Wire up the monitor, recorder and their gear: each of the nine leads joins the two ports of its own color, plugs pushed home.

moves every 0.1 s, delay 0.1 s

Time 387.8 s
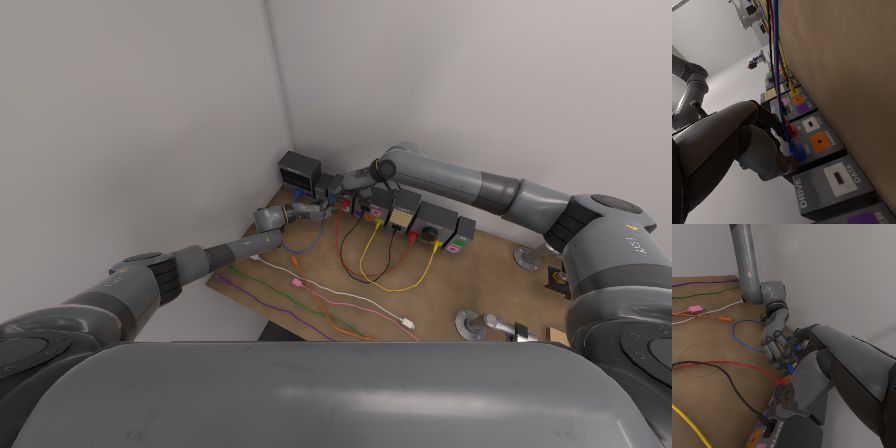C557 R511642360495600500403495524025t517518608i527575609m506544575r487540567e597574294 L493661372553519583415511552013t520473624i525431625m506456612r488467568e413601282 E500558

R500500500 L500500500i500501499m500498505e512515488
Lm500497504e512513489
Li500501500m500497503e513512490
Li500502500m500498502e515512490
L500499500e516511491
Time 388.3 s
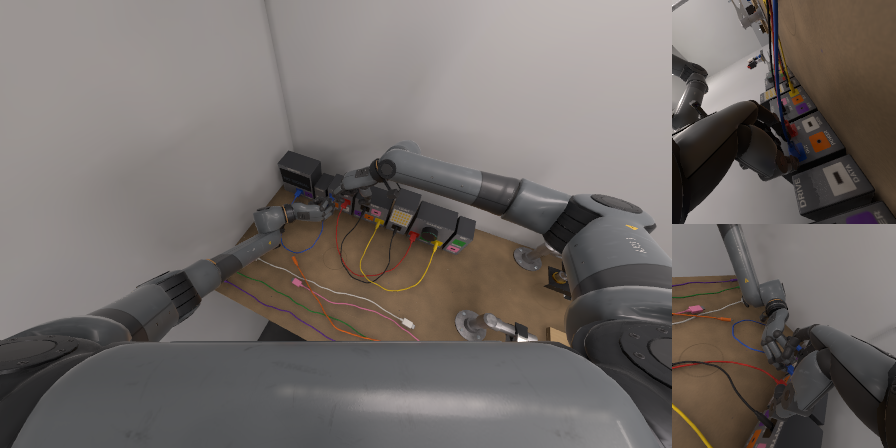C557 R511642360495600500403495524025t517518608i527575609m506544575r487540567e597574294 L493661372553519583415511552015t520473624i525431624m506451618r488467568e420608276 E500558

L500499501501500500500i500503501e516509492
Le516508493
L500500500
Li500503499
Li500500499
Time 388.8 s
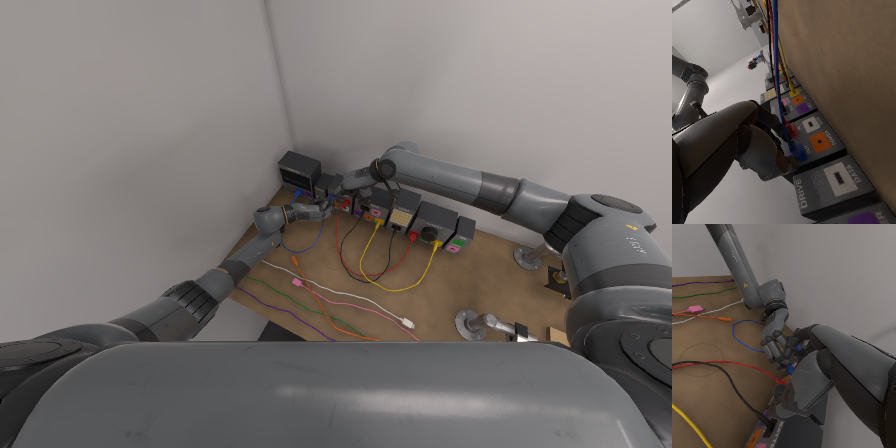C557 R511642360495600500403495524025t517518608i527575609m506544575r487540567e597574294 L493661372553519583415511552015t520473624i525433625m506451619r488467568e427613272 E500558

Li500497499
Li500496499
Rt500503500i500496500 L499499499i500497499
Rt500505500i499495500 L497497494i500500499
Ri499495500 L495493486i500502500
Ri499495500 L490483477i500503501
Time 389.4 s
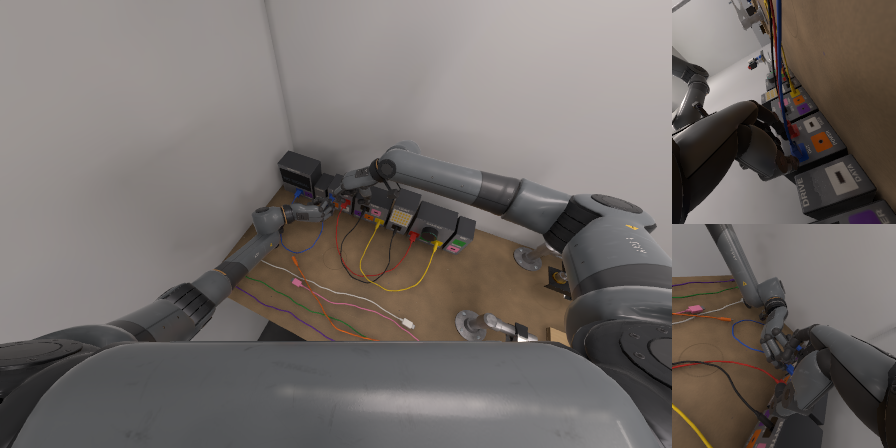C557 R511642360495600500403495524020t517521608i526571609m506544575r487540567e597574294 L492660370553519583415510552017t520473624i526429624m506451619r488467568e426613270 E500558

Rt500502500i499495500 L486473470500499499500e471503462
L483464467500498500500e467499458
Rt500502500 L480460467501497500500
Rt500503500 L474462468501494501500
R499500499t500500499i500499499 L467466471502490502500
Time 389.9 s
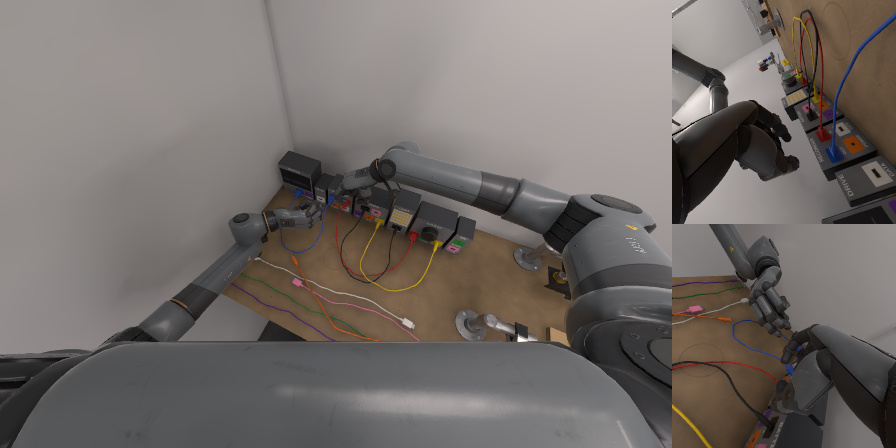C557 R511642360495600500403495524014t517524608i526565609m506544575r487540567e597574294 L482644354548519585413510547015t520474624i525432625m506451619r488467568e409613251 E500558

R493502496500499500500t501503499i500495498m500500498r500500498 L462470471503488503500
R485506490500498500500t500500499i500499500m500500501r500500501 L459475470503486503500
R473511482500497500500t500504499i500497499m500500499r500500499e490506505 L457481470503486503500
R462515475500496500500t499500501i500503501m500500501r500500501 L458486472503487503500
R455517472500495501500t500500501 L464491477503489502500
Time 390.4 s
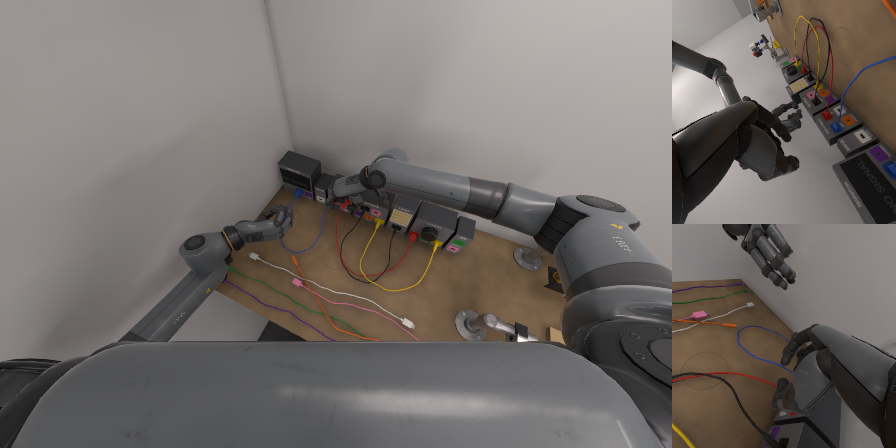C557 R502645354495600499402495520009t517528606i525562608m506544574r487540566e595576295 L459629339525518595403502525015t520474624i525432625m506451619r488467568e397604223 E500558

R453519470499495501500t500499501 L472495482502491502500
R453520470500495500500 L484498490501494501500
R453520470500495501500 L493499497
R454520471500495501500
R458523473500495500500
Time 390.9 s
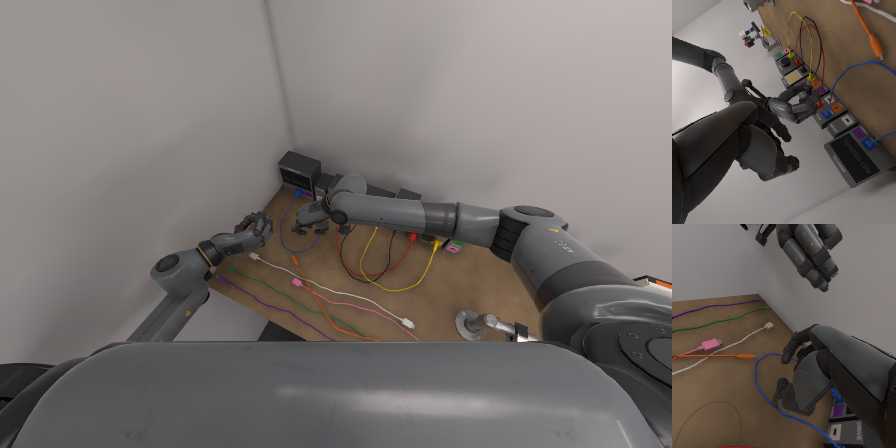C557 R476656338494600498401494511011t517527608i526565609m506544575r487540567e581586297 L448627332514517598401499514015t520474624i525432625m506451619r488467568e399599207 E500558

R466529478500496501500
R476533485500498501500 L500500499
R488534491
R496530497501499500500
R499520499e492503499
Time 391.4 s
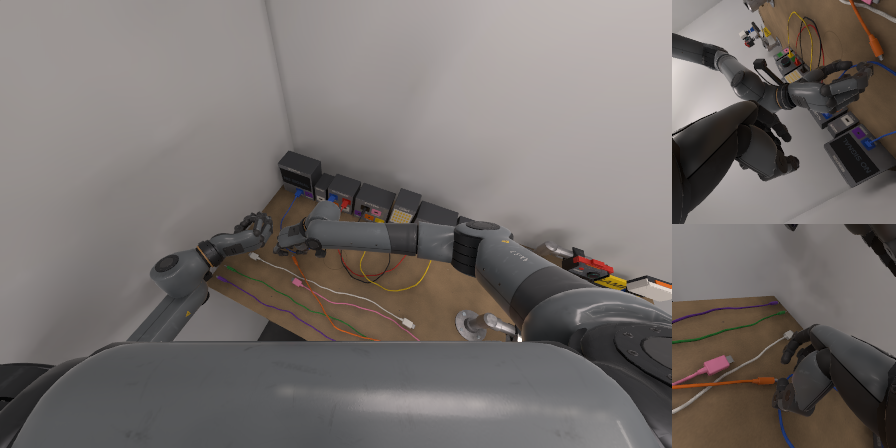C557 R463673329494600497400494506011t517527608i526565609m506544575r487540567e566595296 L448627332514517598401499514015t520474624i525432625m506451619r488467568e399599207 E500558

R500508500
hold
hold
hold
R500505500499499501500
R499510500499498501500
